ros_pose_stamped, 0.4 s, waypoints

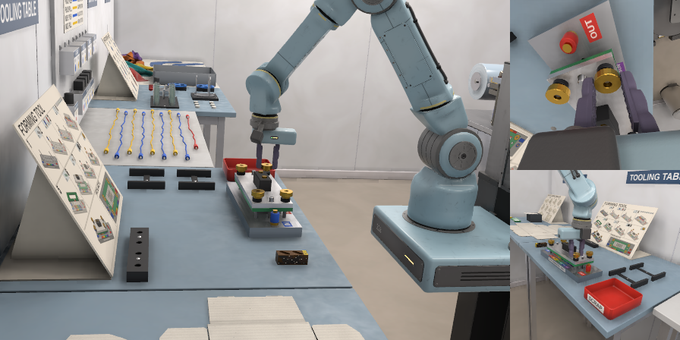R 467 -145 91, 0 0 -100, -99 14 0, 26. Base. Camera 748 1255 480, -18 -94 -27, -98 17 7
pose: {position: {x: 0.4672, y: -0.1449, z: 0.0911}, orientation: {x: -0.656, y: 0.754, z: 0.000, w: 0.000}}
gripper: {position: 0.0265}
base: {forward: 0.0000, left: 0.0000, turn_left: 0.000}

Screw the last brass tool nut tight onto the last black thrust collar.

pose: {position: {x: 0.4610, y: -0.1547, z: 0.0900}, orientation: {x: -0.250, y: 0.968, z: 0.001, w: -0.001}}
gripper: {position: 0.0000}
base: {forward: 0.0000, left: -0.0002, turn_left: 0.000}
